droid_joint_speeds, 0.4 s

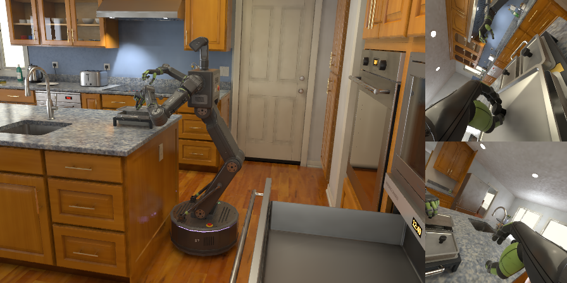R joints 57 58 -26 71 121 -72 -45, 563 -339 1172, 24 56 -79, 57 58 58, 44, tips 15 17 124, 24 76 125, 6 76 125, -10 40 66, -22 39 59. L joints 37 47 -38 129 48 -55 -6, 464 91 1043, 51 -15 -85, -39 84 -38, 21, tips 14 -29 124, 24 -62 125, 6 -68 125, -10 -43 56, -22 -42 51. Torso joints 471. Base. Camera -519 2397 1487, 19 -95 -27, -98 -20 2

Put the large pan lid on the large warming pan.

[0.00, 0.00, 0.00, 0.00, 0.00, 0.00, 0.00, 0.54, 0.000, 0.000, 0.000, 0.000, 0.000, 0.000, 0.000, 0.000, 0.000, 0.000, 0.000, 0.000, 0.000, 0.000, 0.000, 0.00, 0.01, 0.00, -0.01, 0.01, 0.01, -0.01, 0.94, 0.000, 0.000, 0.000, 0.000, 0.000, 0.000, 0.000, 0.000, 0.000, 0.000, 0.000, 0.000, 0.000, 0.000, 0.000, 0.000, 0.000, 0.000, 0.000]
